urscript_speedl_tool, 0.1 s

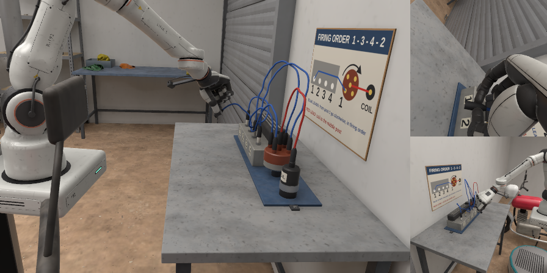R 79 324 1212, 45 89 4, 19 -13 97, 0, tips 24 50 155, 29 79 156, 9 64 89, -15 61 79, -31 60 72. Base. Camera 474, 1 33 94, 100 -4 0

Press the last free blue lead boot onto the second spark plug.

speedl(in_tool([-0.061, 0.020, 0.013, -0.04, -0.34, -0.09]), a=5)
rq_move(255)
set_thumb([0.000, 0.000, 0.000])
set_index([0.000, 0.000, 0.000])
set_middle([0.000, 0.000, 0.000])
set_ring([0.000, 0.000, 0.000])
set_little([0.000, 0.000, 0.000])
set_base([0.000, 0.000, 0.00])
